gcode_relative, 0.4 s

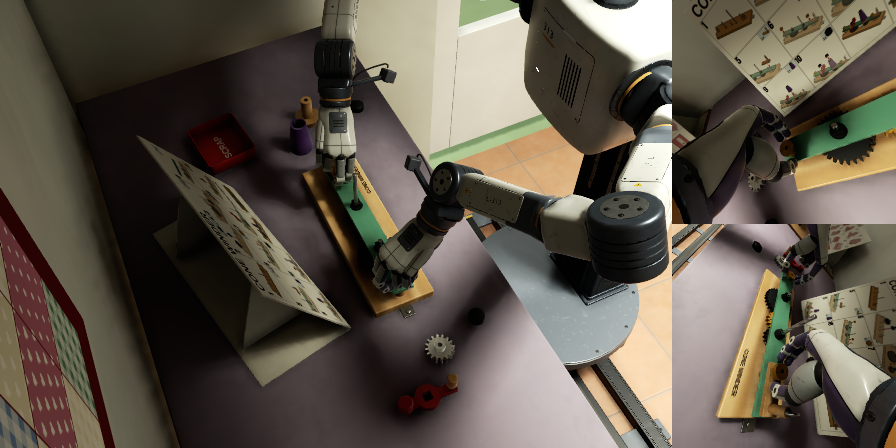R 524 -118 80, 12 -9 -99, 29 95 -5, 35, tips 15 22 124, 24 72 125, 7 72 125, -10 40 66, -22 39 60. L 526 157 72, 0 1 -100, -99 -15 0, 35, tips 15 -22 124, 23 -72 126, 7 -72 125, -10 -40 66, -21 -39 59. Base. Camera 867 853 1252, -19 -57 -80, -92 39 -6

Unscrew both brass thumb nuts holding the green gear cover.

T1 G91 G1 X-0.5 Y-0.1 Z-0.2 A-0.4 B0.2 C-26.5 S34.6
T2 G91 G1 X-0.1 Y0.4 Z0.2 A0.3 B-0.1 C-26.9 S35.1
